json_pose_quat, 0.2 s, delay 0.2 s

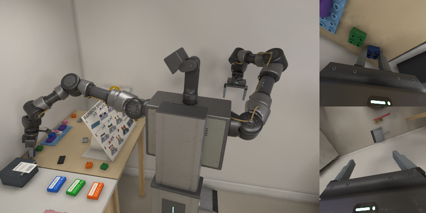R 563 -205 248, 0 0 -100, 0 100 0, 110. L -84 854 18, -12 17 -98, -81 -59 0, 31. Base. Camera -839 -133 833, 85 26 -45, 30 -95 1
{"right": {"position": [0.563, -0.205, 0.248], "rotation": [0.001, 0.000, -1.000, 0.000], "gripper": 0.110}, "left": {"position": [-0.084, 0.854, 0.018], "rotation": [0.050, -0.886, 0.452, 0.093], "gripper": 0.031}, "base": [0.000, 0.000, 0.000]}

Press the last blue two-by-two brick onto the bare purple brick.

{"left": {"position": [-0.084, 0.854, 0.028], "rotation": [0.050, -0.886, 0.451, 0.093], "gripper": 0.000}}
